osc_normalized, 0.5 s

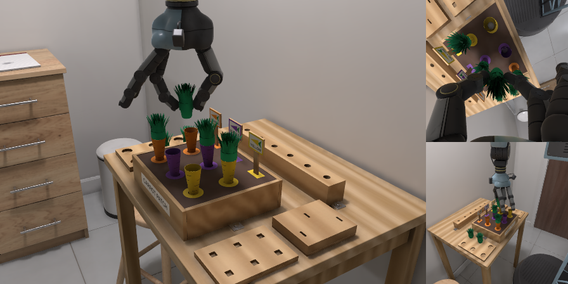R 397 233 219, 0 0 -100, -93 37 0, 26, tips 0 -26 175, 30 114 166, 0 23 178, -30 113 166. Camera 217 -503 472, 28 87 -42, 95 -31 0

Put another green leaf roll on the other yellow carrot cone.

[-0.077, -0.515, -0.260, 0.002, 0.003, -0.147, 0.86, 0.000, 0.000, 0.000, 0.000, 0.000, 0.000, 0.000, 0.000, 0.000, 0.000, 0.000, 0.000]
